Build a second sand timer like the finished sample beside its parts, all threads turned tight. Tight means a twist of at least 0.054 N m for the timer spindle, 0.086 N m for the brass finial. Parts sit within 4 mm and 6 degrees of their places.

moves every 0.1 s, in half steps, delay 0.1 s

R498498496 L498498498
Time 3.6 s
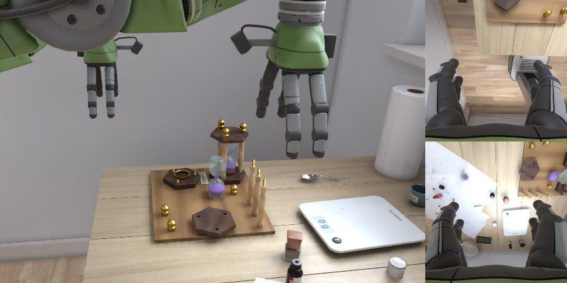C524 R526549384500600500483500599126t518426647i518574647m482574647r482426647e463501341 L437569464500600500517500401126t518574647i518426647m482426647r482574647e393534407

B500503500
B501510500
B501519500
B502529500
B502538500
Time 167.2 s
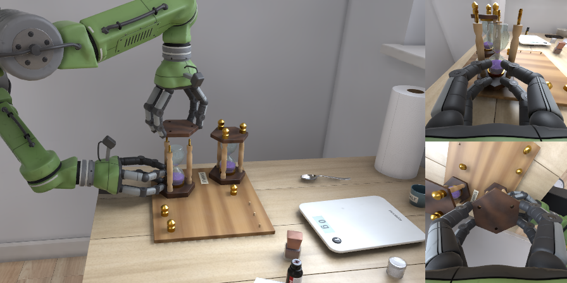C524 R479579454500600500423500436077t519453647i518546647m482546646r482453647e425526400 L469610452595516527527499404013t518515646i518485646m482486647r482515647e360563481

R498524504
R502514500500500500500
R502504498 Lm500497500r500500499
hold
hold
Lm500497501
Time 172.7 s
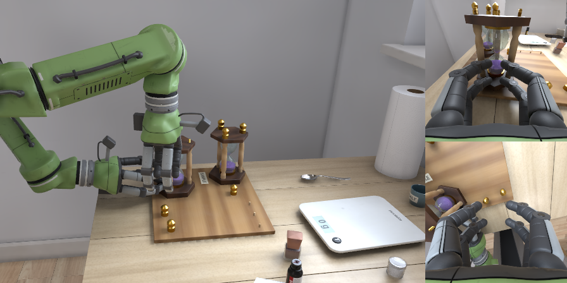C524 R475596419500600500491500400038t519470647i518524647m482524647r482476647e411537379 L469610452595517527527499404013t518515646i518485646m482485647r482515647e360563481

R499564478500488500500t500504499i500492498m500492498r500508498
R500536490500494500500t500502500i500498500m500498500r500502500
R500516496t500504499i500495499m500495499r500505499
Rt500511497i500488496m500488496r500512496
Rt500501500i500499500m500500501r500501500 Lm500499501
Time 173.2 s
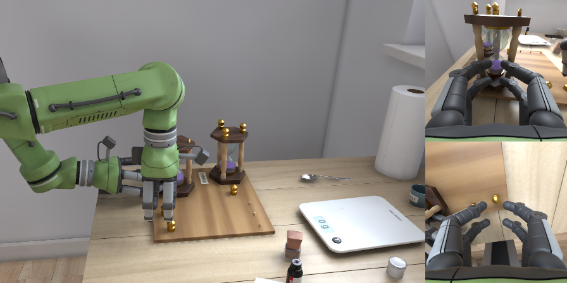C524 R475608414500600500500500400025t519478646i518519646m482519646r482481646e409542377 L469610452595516527527499404013t518515646i518485646m482485646r482515646e360562480

Ri500505502m500505502r500495502
Rr500492503
hold
hold
hold
R502508500
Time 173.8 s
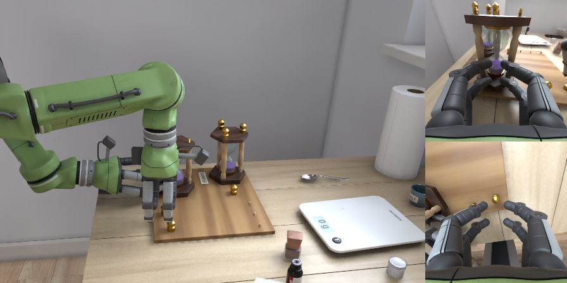C524 R475608414500600500499500400027t519478646i518521647m482521647r482479647e409542377 L469610452595516527527499404013t518515646i518485646m482485646r482515647e360562480

R504514500
R504522500 Lm500498501
R502526500t500502501i500496500m500497500r500503500
R502524500t500504501i500494500m500494500r500505500
R502514500t500505500r500506500
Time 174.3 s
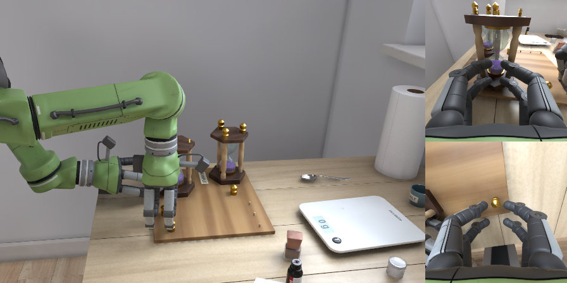C524 R475613414499600500500500400025t519479647i518520647m482520647r482480647e409543377 L469610452595516527527499404013t518515646i518485646m482485646r482515647e360562480

R502506500t500506500i500494500m500494500r500506500
Rt500506500i500494500m500494500r500506500
R500502500t500505500i500494500m500494500r500506500
Rt500500499i500499499m500494499r500506499
Rm500494500r500506500
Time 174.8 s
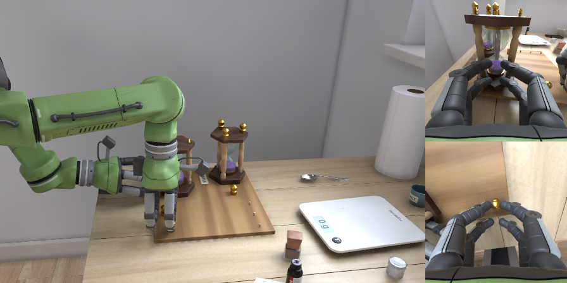C524 R475614414500600500499500400013t519485648i518514648m482511647r482489647e409544377 L469610452595516527527499404013t518515646i518485646m482485646r482515647e360562480

Rm500494500r500505500 Lr500500501
Rm500495500r500505500
Rt500505498i500492497m500495497r500505497
Rt500509497i500486495m500490494r500511494 Lm500498501
Rt500513495i500482492m500485491r500515491
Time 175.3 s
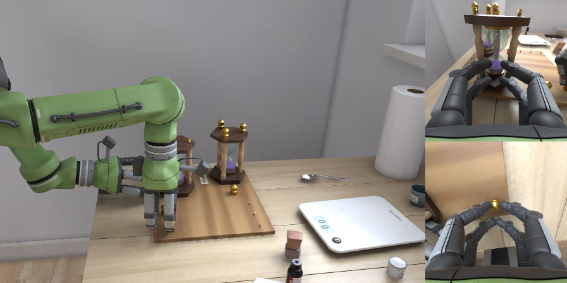C524 R475614414500600500499500400012t519485646i518513646m482506646r482494646e409544377 L469610452595516527527499404013t518515646i518485646m482485647r482515647e360562480

Ri500483493 Lr500500499
hold
hold
hold
hold
hold
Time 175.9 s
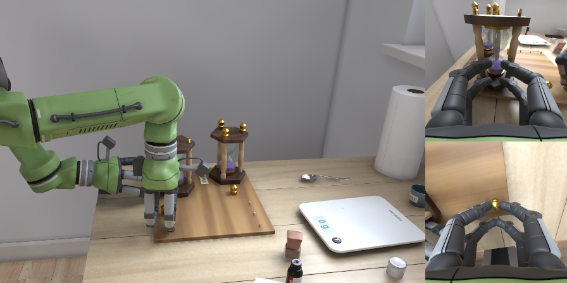C524 R475614414500600500499500400011t519486646i518513646m482505645r482495645e409544377 L469610452595516527527499404013t518515646i518485646m482485647r482515646e360562480

hold
hold
Lm500499501r500501500
hold
hold
Lr500500501
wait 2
R502492504500498500500 Lm500498501
R500478508500496500500
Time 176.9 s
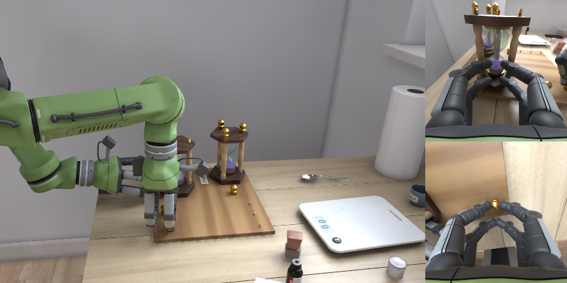C524 R475614414500600500500500400011t519486646i518513646m482505645r482495645e409544377 L469610452595516527527499404013t518515646i518485646m482485647r482515647e360562480

R499458518500488500500
R497438532500478500500
R496424546500470500500
R496416556500464500500
R496412560500460500500
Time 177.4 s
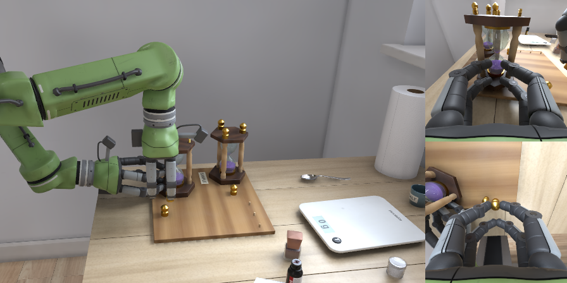C524 R474596424501600500522500402011t519486646i518513646m482505645r482495645e411537381 L469610452595516527527499404013t518515646i518485646m482485647r482515647e360562480

R496410562500458502500
R498410562500460502500e527462537
R498414560500460502500e527470539
R498438554500464502500e523476535
R499468544500472500500
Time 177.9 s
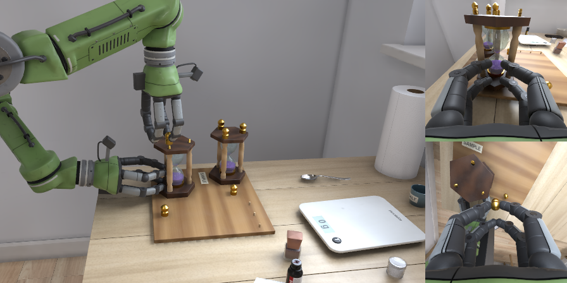C524 R473575439500600500553500415011t519486646i518513646m482505645r482495645e416529388 L469610452595516527527499404013t518515646i518485646m482485647r482515647e360562480

R499506528500482500500
R500534514500490500500 Lr500500499
R500540506
R502528502
R502514500 Lm500497500
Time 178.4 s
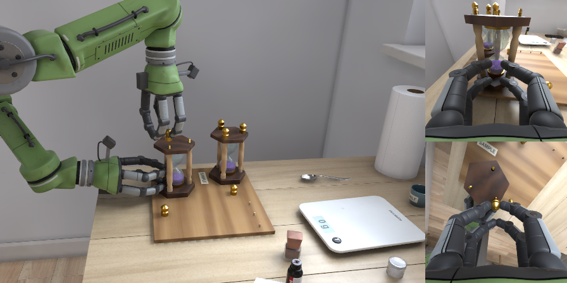C524 R472579444500600500563500423011t519486646i518513646m482505645r482495645e418530392 L469610452595516527527499404013t518515646i518485646m482485647r482515646e360562480

hold
hold
Lr500500501
Lm500498501
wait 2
R502502500
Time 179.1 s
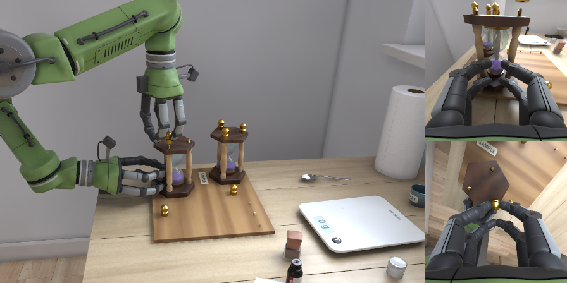C524 R472580444500600500563500422011t519486646i518513646m482505645r482495645e418530392 L469610452595516527527499404013t518515646i518485646m482484646r482514646e360562480

R500504500
R500506500 Lm500499501r500501500
R500508500
R500510500
R500510500 Lm500499502r500502501
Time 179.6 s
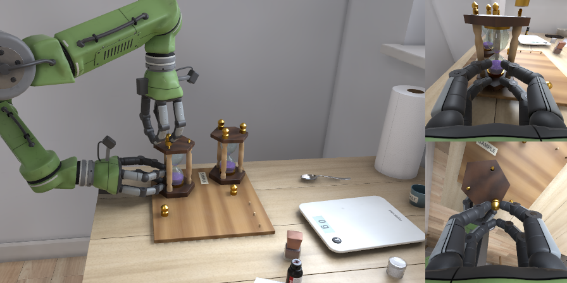C524 R472581444500600500563500422011t519486646i518513646m482505645r482495645e418531392 L469610452595516527527499404013t518515646i518485646m482485646r482515646e360562480

R502510500
R502508500
Lm500498501
hold
hold
R498502502500522500500 Lr500501500
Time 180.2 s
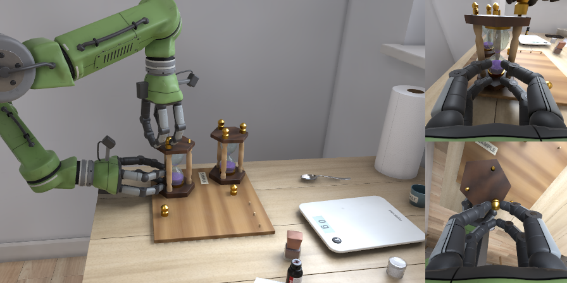C524 R472583444500600500563500422011t519486646i518513646m482505645r482495645e417532392 L469610452595516527527499404013t518515646i518485646m482485647r482515647e360562481

R496502506500548500500
R496502512500578500500
R497502516500600502500
R501502518500610500500
R503502518500612500500 Lm500498500
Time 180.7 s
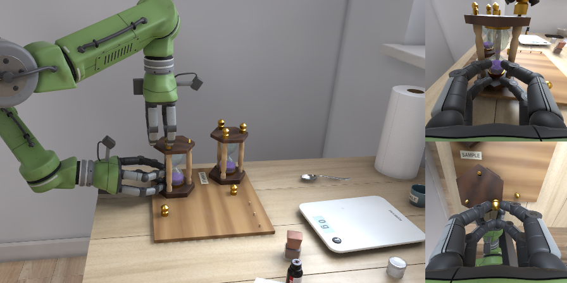C524 R471583446500600500514500401011t519486646i518513646m482505645r482495645e418534393 L469610452595516527527499404013t518515646i518485646m482485647r482515646e360562480

R507502518500614500500e510508514
R511502518500614500500 Lr500501501
R514502514502612500500 Lm500498500
R516502511502612500500
R518502507500614500500
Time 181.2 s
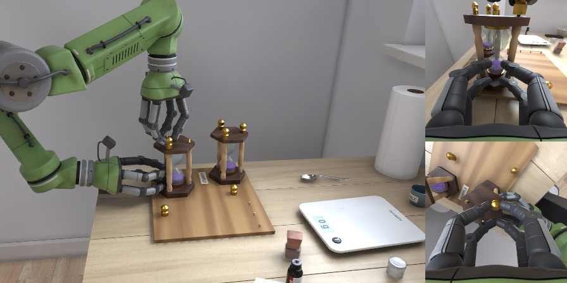C524 R473583451500600500421500438011t519486646i518513646m482505645r482495645e421538397 L469610452595516527527499404013t518515646i518485646m482484647r482514646e360562480

R520502503500614500500
R520502499500614500500 Lm500499501
R520502497500612500500
R518502491500612500500 Lm500499501r500502501
R516502487502614500500 Lm500499501
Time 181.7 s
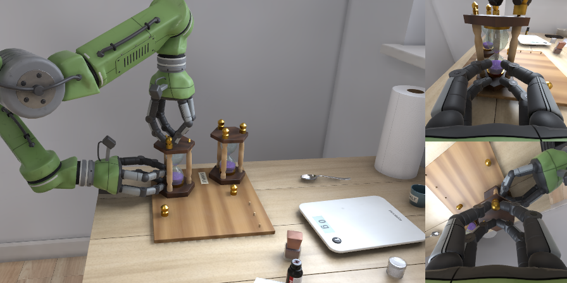C524 R477583452500600500407500538011t519486646i518513646m482505645r482495645e425541400 L469610453595516527527499404013t518515646i518485646m482484646r482514647e360562480

R514502486502614500500 Lr500502501
R511502484500612500500 Lm500499501
R507502482500612500500
R503502482500614500500e498504490 Lr500502500e500502500
R499502482500614500500e494496486
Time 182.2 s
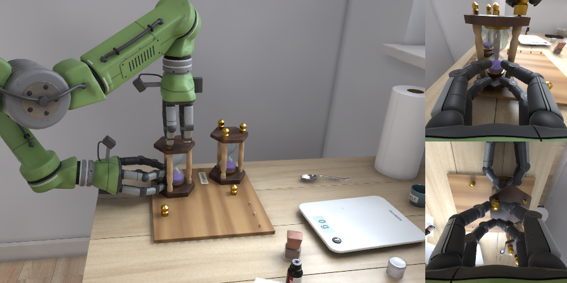C524 R480583447500600500498500600011t519486646i518513646m482505645r482495645e426545398 L469610453595516527527499404013t518515646i518485646m482485647r482515647e360562481

R495502482500612500500e492498488
R491502484500612500500e488498486 Le500500498
R490502486500610500500e486496486 Le498504500
R490502490500590500500e490500490
R492502494500564500500t500508497i500487495m500490495r500510495e492504494
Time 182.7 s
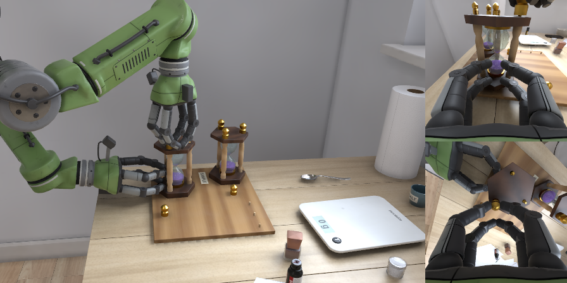C524 R479583444500600500579500561011t519486646i518513646m482505645r482495645e424544395 L469610452595516527527499404013t518515646i518485646m482485647r482515647e360562480

R496502498500536500500t500503499i500496499m500496499r500504499
R498502498500516502500t500499500i500501500m500501500r500499500
Rt500499500i500501500m500501500r500499500
Rt500498500i500501500m500502500r500498500
R502502500500500500500t500498500i500502500m500502500r500498500
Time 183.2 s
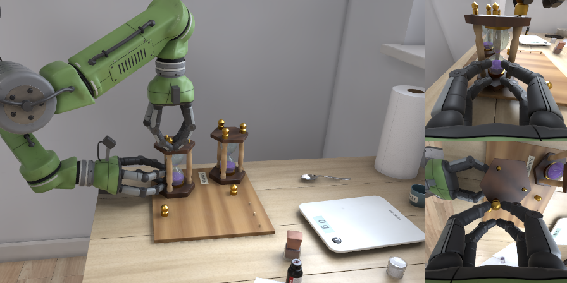C524 R477583443500600500595500532015t518484646i518515647m482507646r482493646e423545394 L469610452595516527527499404013t518515646i518485646m482486647r482516647e360562480

Rt500495500i500505500m500507500r500493500 Lr500501500
Rt500496500m500510500r500490500 Lr500500501
Rt500499500i500502499m500509500r500491500 Lr500500501
Ri500501500m500506501r500494501 Lm500497500
R502500502500488500500 Lr500500499
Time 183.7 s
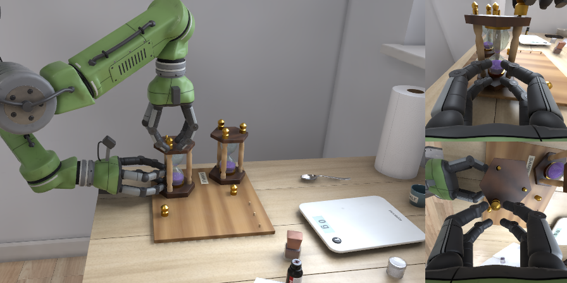C524 R477583443500600500595500532024t518480646i518520647m482516646r482484646e423545394 L469610452595516527527499404013t518515646i518485646m482485647r482515647e360562480

R506500502500466500500m500502500 Lr500500499
R510500506500436500500m500501500r500499500 Lm500498501
R512500510500408500500
R512500512500392500500
R510500514500388500500 Lr500500501
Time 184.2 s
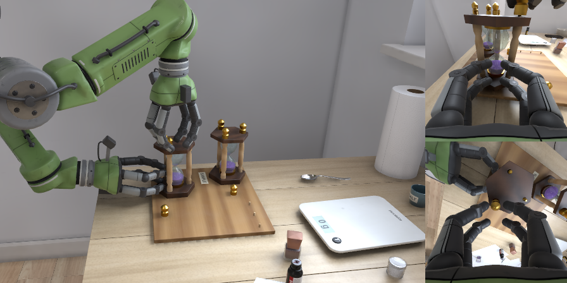C524 R479583444500600500572500570023t518481646i518520647m482519647r482481647e424543395 L469610452595516527527499404013t518515646i518485646m482485646r482515646e360562480

R507500516500388500500
R503500518500388500500
R501500518500386500500e498476506 Le500502500
R497500516500386500500e496476504 Le498504500
R492500514502386500500e494482502
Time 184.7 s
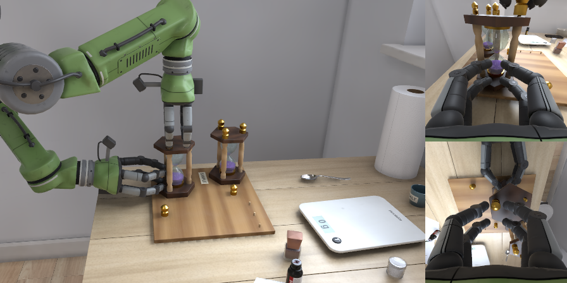C524 R480583448500600500475500597023t518481646i518520647m482519647r482481647e425537398 L469610452595516527527499404013t518515646i518485646m482485646r482515647e360562481

R490500512502388500500e492484500 Le500498498
R486500510500388500500
R484500507500386500500
R484500503500386500500 Lm500498501r500501500
R484500499500386500500
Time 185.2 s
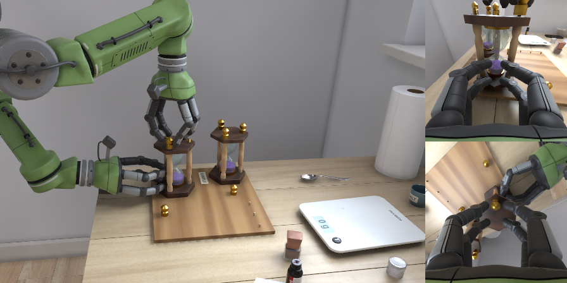C524 R477583452500600500403500526023t518481646i518520647m482519647r482481647e423532398 L469610452595516527527499404013t518515646i518485646m482485646r482515647e360562480

R484500497500386500500
R486500494500386500500
R488500490500388500500 Lm500499501
R490500486500388500500 Lm500499502
R493502484500386500500e488478486 Le498502500
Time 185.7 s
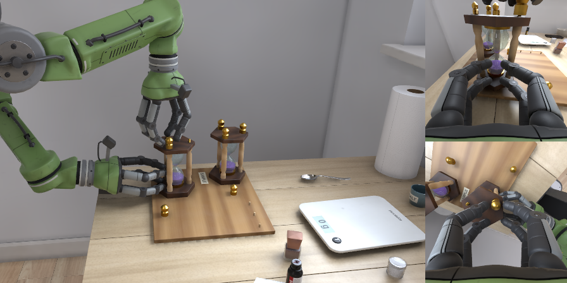C524 R473583450500600500430500428023t518481646i518520647m482519647r482481647e419529396 L469610452595516527527499404013t518515646i518485646m482485646r482515647e360562480

R497500482500386500500e492488486
R499500482500386500500e494498488 Lm500498501
R503500484500386500500e496506490
R506500486500400500500t500504500i500495500m500495500r500505500e500504494
R506502490498422502500e502504496
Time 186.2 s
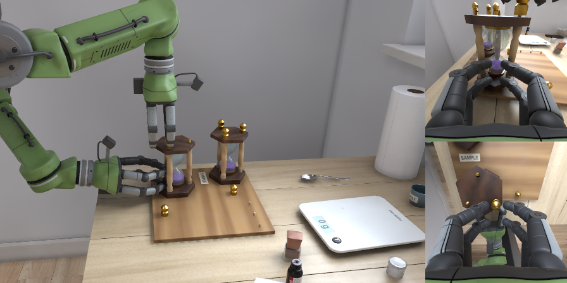C524 R472583446501600500537500407023t518481646i518520647m482519647r482481647e417527392 L469610452595516527527499404013t518515646i518485646m482486647r482515647e360563481

R506500494498450500500t500504500i500495500m500495500r500505500e502502500
R504502496500478500500t500504500i500494500m500495500r500505500 Lm500497500
Rt500504500i500499500m500495500r500505500
Rt500499500m500495500r500505500
Rt500499500m500495500r500505500
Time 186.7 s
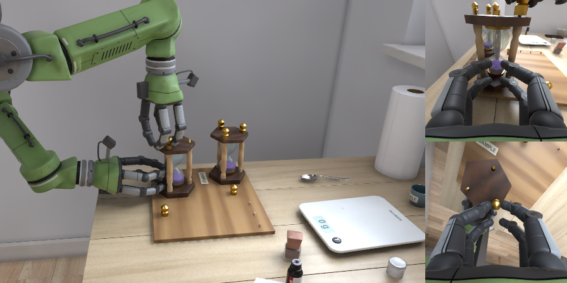C524 R472583444500600500564500423014t518486647i518515647m482512647r482488647e417528391 L469610452595516527527499404013t518515646i518485646m482485647r482515647e359563481

Ri500500499m500495500r500505500
Rm500495500r500505500
Rt500505498i500493497m500495497r500505497
Rt500510496i500486495m500489494r500511494
Rt500513495i500481493m500484491r500516491
R500500502500510500500 Lm500497501
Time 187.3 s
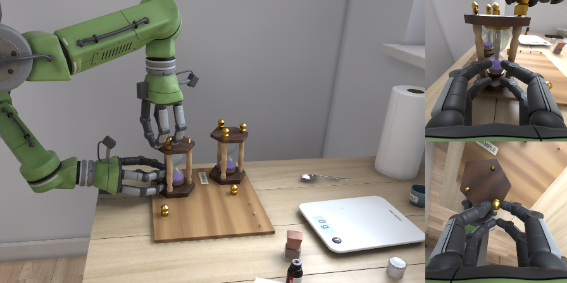C524 R472583444500600500564500423012t518486646i518514646m482506646r482494646e417528391 L469610452595516527527499404013t518515646i518485646m482485646r482515646e359563481

R498500504500530500500
R496500508500556500500r500514493
R496500512500584500500
R499500516500604500500
R501500518500612500500 Lm500498502r500500501
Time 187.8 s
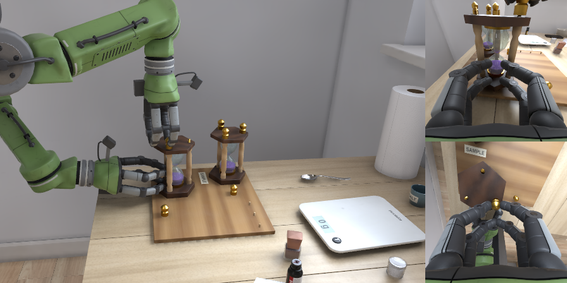C524 R471583446500600500529500404011t518486646i518514646m482505646r482494645e417530392 L469610452595516527527499404013t518515646i518485646m482485646r482515646e359563481

R505500520500614500500
R509500518500614500500
R513500516500614500500
R516500511500612500500
R516500509502612500500
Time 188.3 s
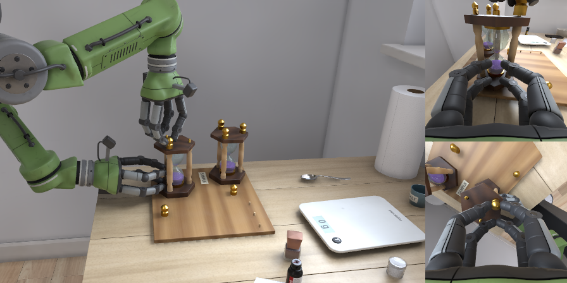C524 R473583451500600499424500435011t518486646i518514646m482505646r482494645e421535397 L469610452595516527527499404013t518515646i518485646m482485647r482515647e359563481

R518500505500614500500
R520500501500614500500 Lr500501499
R520500497500612500500 Lm500498500
R520500493500612500500
R518500491500614500500
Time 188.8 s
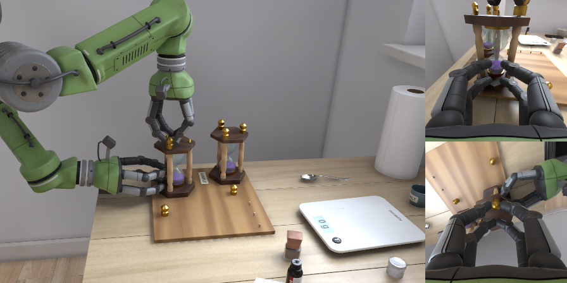C524 R477583452500600500403500524011t518486646i518514646m482505646r482494645e424538399 L469610453595516527527499404013t518515646i518485646m482485647r482515647e359563481

R516500487500614500500
R511500484500612500500
R509500482500612500500
R505500482500612500500
R501500482498614500500
